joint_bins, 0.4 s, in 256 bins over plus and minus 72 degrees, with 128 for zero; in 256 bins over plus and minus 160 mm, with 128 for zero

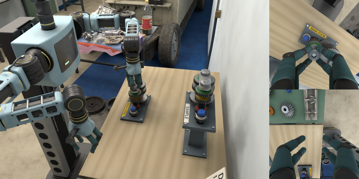R joints 96 102 -93 132 -89 92 33, 321 -385 166, 0 0 -100, -100 5 0, 43, tips 19 -30 131, 19 29 131, -19 30 131, -19 -30 131. L joints 90 18 -87 97 -90 92 -163, 424 -3 171, 0 0 -100, -46 89 0, 9, tips 19 12 130, 19 -13 130, -19 -13 131, -19 13 130. Torso joints 730. Base. Camera 633 -892 828, -18 78 -60, 98 19 -5

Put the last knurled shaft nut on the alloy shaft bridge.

128 128 128 128 128 128 128 98 128 128 128 128 128 128 128 128 128 128 128 128 128 127 128 128 128 129 189 64 128 131 129 128 124 129 128 125 129 128 132 129 128 128 128 128
